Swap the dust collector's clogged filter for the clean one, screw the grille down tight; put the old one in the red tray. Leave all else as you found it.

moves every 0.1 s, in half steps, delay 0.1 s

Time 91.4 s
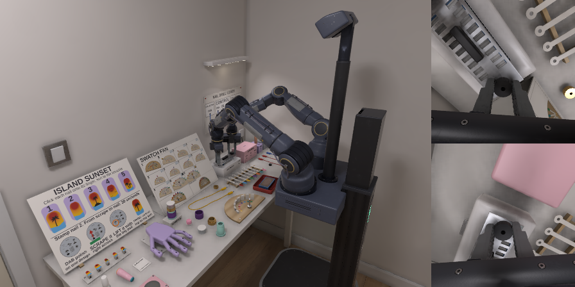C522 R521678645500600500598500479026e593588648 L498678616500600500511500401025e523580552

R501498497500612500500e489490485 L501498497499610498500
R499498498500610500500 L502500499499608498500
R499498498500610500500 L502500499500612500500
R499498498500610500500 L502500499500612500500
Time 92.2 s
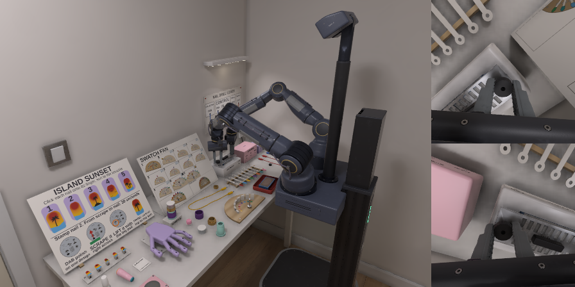C522 R521678645500600500469500405026e589581639 L498678616500600500400500499025e515587546

R500500500500612500500 L502500499500612500500
R500500500500608500500 L502500499500610500500
R500500500500602500510 L502500499500604500512e485522491
R500500500500564500500 L504500498500564500500
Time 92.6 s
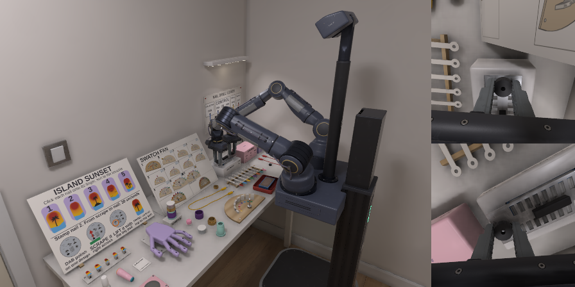C522 R521678645500600500409500458026e586578635 L498679616499600500432500573024e512590544

R501498502500524500500
hold
hold
hold
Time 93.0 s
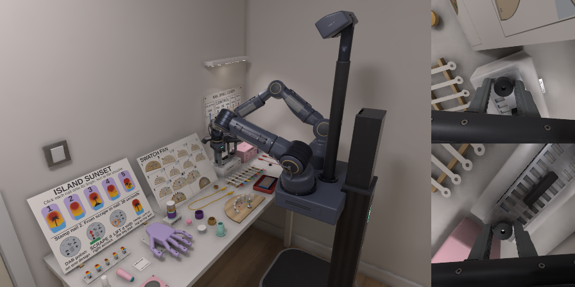C522 R520678645500600500401500486036e585577633 L499679616500600500456500590036e511592543

R503500497500492500500 L499498498500492500500
R503500497500452500500 L499498498500454500500
R502498499500410500500 L502498499500412500500
R502498499500392500500 L502498499500392500500
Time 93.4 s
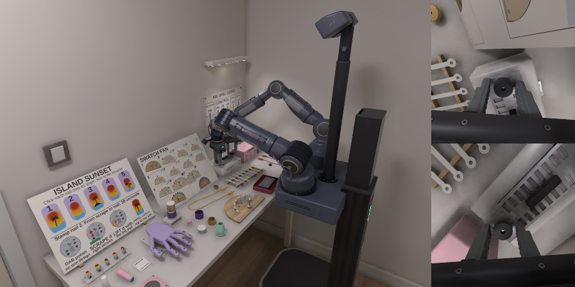C522 R520679645500600500404500472036e586577633 L498679616500600500443500582036e511591544

R502500499500390500500e510520528 L502498499500390500500e511490510
R502500499500390500500 L502496499500390500500
R502498499500388500500 L502498499500388500500
R502498499500388500500 L502498499501388502500
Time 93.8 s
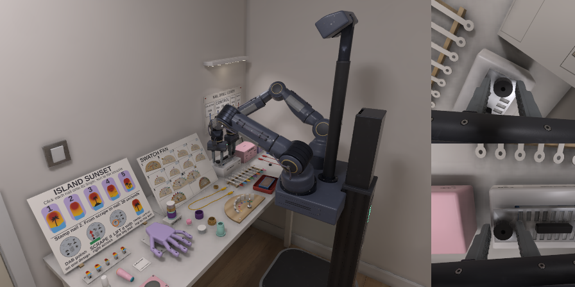C522 R520679645500600500455500411036e588580639 L498679616500600500401500515036e514588546

R502498499500392500500 L502498499501390502500
R501498497501392502500e509524525 L501498497500392500500e512492512
R501500497501392502500 L501498497500392500500
R502500499500388500500 L501498497500388500500
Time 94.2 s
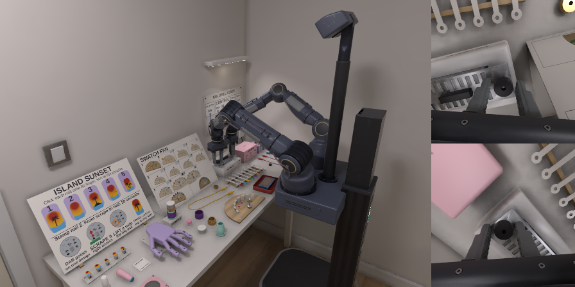C522 R520678645500600500536500407036e591584644 L498679616500600500423500436036e518584549

R502498499500388500500 L504498498500388500500
R501498497500390500500 L502498499501390502500
R501500497500398500500 L502498499501398502500
R501498497500436500500 L501498497502436499500
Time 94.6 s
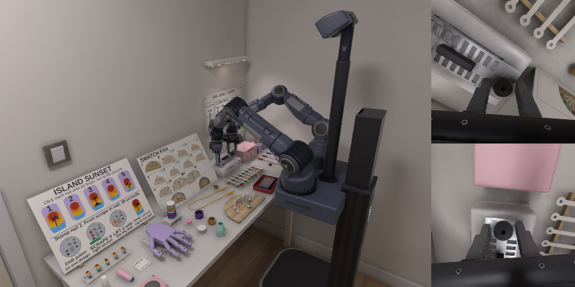C522 R520679645500600500594500465036e592588648 L498679616500600499496499400036e523581552

R502498499501478502500 L501500497502480499500
L500500496500496500500
R502498499500502500464 L501498497500500500464
hold
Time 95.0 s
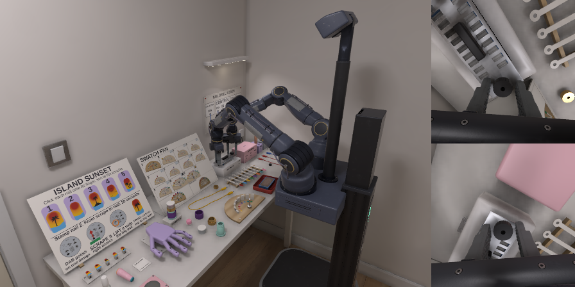C522 R520679645499600500600501494036e593589649 L498679616500600500525500403036e525580553

hold
hold
R501498497
hold
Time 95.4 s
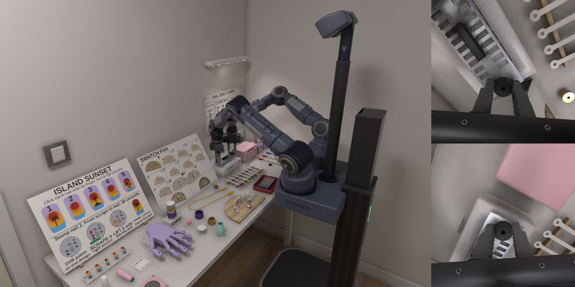C522 R520679645500600500600500493025e593589649 L498679616500600500525500403025e524580553

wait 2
R501498497500546500500e496500495 L501498497498546501500e486514493
R501498497500592500500 L501500497498594501500
R501498497500608500500 L502500499500608500500
R501498497500612500500 L502500499500610500500
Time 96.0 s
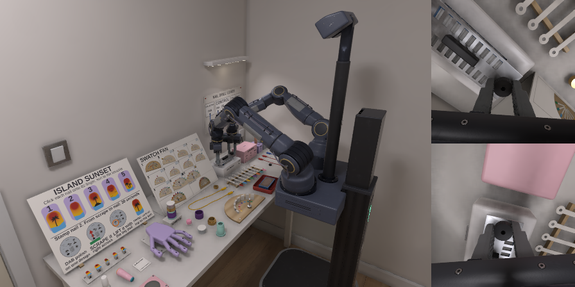C522 R521679645500600500592500460025e593588647 L498679616500600500491500400025e522581551

R501498497500608500500e489488485 L502500499500610500500
R501498497500608500500 L502500499500610500500
R499498498500610500500 L502500499500610500500
R499498498500612500500 L502500499500612500500
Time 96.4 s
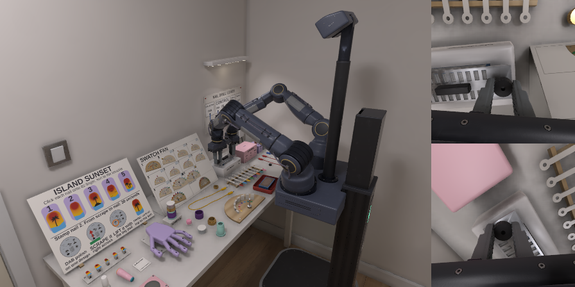C522 R521679645500600500532500405025e591584644 L498679616500600500420500440025e518584548

R499498498500612500500 L502500499498612501500e480524489
R499500498500612500500e487492482 L502500499498610501500
R500500500500610500500 L502500499500610500500
R500500500500612500500 L502500499499612498500
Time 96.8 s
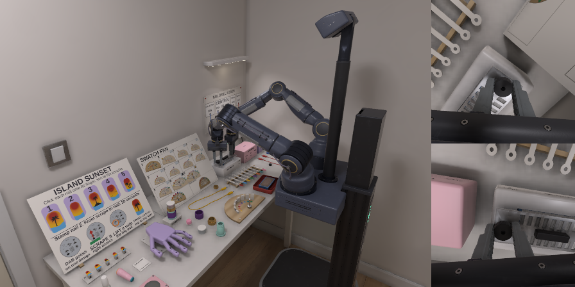C522 R521679645500600500451500413025e588580639 L498679616499600500402500519025e514588545

R500500500500612500500 L502500499499612498500
R500500500501600502511 L502500499500600500511
R500498500503562501500 L502500499500562500500
R502498499500522500500 L504500498499522498500
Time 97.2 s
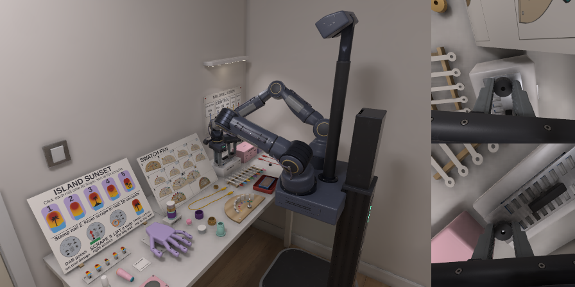C522 R520679645500600500403500476025e586577633 L498679616499600500447500585025e511591544

hold
L502498499500500500500
hold
R501500497500492500500 L501498497500492500500
